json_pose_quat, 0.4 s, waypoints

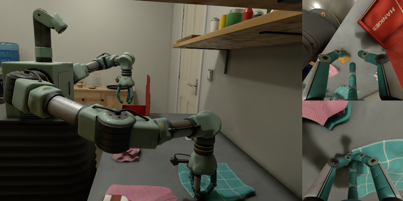R 615 -318 15, 1 0 -100, 58 82 1, 1, tips 0 -5 147, 8 7 147, -8 6 146. L 357 302 192, 0 0 -100, 34 94 0, 33, tips 0 24 147, 21 -12 147, -21 -12 146. Base. Camera 386 -898 443, 10 98 -20, 100 -9 4
{"right": {"position": [0.615, -0.318, 0.015], "rotation": [0.002, 0.302, 0.953, 0.002], "gripper": 0.001, "thumb": [0.000, -0.005, 0.147], "index": [0.008, 0.007, 0.147], "middle": [-0.008, 0.006, 0.146]}, "left": {"position": [0.357, 0.302, 0.192], "rotation": [0.001, 0.174, 0.985, -0.001], "gripper": 0.033, "thumb": [0.000, 0.024, 0.147], "index": [0.021, -0.012, 0.147], "middle": [-0.021, -0.012, 0.146]}, "base": [0.000, 0.000, 0.000]}

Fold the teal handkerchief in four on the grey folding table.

{"right": {"position": [0.615, -0.319, 0.012], "rotation": [0.002, 0.303, 0.953, 0.001], "gripper": 0.011, "thumb": [0.000, 0.012, 0.136], "index": [-0.013, -0.008, 0.131], "middle": [0.011, -0.006, 0.133]}, "left": {"position": [0.362, 0.276, 0.191], "rotation": [0.005, 0.138, 0.990, -0.003], "gripper": 0.040, "thumb": [0.000, 0.028, 0.147], "index": [0.024, -0.014, 0.147], "middle": [-0.024, -0.014, 0.146]}}
